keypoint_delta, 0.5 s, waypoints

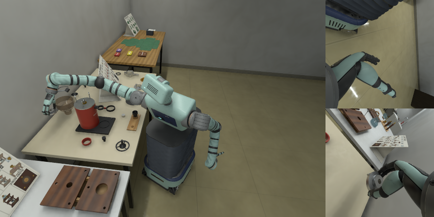R -673 727 854, -17 98 3, -17 0 -99, 51, tips 13 8 105, 18 71 105, 3 71 105. L 552 1195 931, 86 -7 51, 25 -81 -53, 81, tips 13 10 103, 18 -89 104, 3 -90 105. Base. Camera 1633, 3 62 79, 100 -5 0

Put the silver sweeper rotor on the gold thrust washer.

R567412510513501491493501527t502527495i499481497m500490498 L500499500501502500500502500 B500500500
